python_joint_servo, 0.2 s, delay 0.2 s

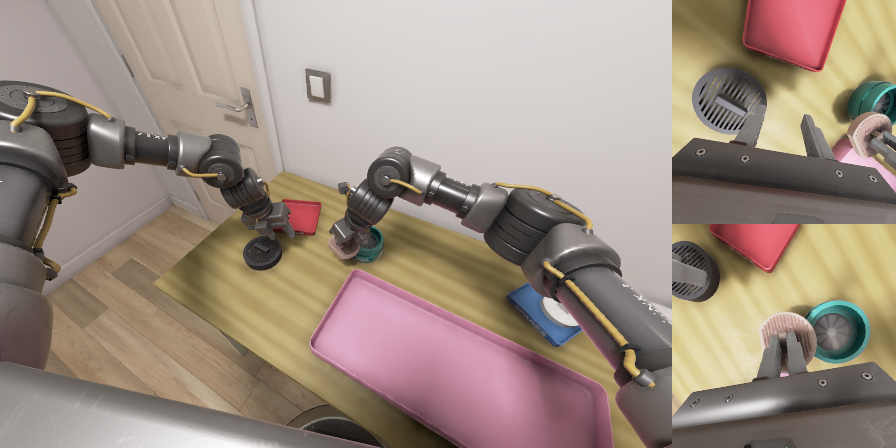R joints 76 1 -81 78 -75 -24 -70, 565 69 109, 24 28 -93, 76 -65 0, 10. L joints 99 38 -123 103 -46 -4 -21, 561 248 96, 21 -20 -96, 9 -97 22, 50. Torso joints 742. Base. Camera 128 13 656, 66 12 -74, 17 -98 0
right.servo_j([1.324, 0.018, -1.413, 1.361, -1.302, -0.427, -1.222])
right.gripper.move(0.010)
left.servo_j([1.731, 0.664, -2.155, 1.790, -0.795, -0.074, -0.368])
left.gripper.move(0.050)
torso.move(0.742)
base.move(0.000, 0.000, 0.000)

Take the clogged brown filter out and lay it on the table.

right.servo_j([1.424, -0.256, -1.734, 1.356, -1.354, -0.538, -0.194])
right.gripper.move(0.006)
left.servo_j([1.720, 0.605, -2.165, 1.615, -1.039, 0.092, -0.150])
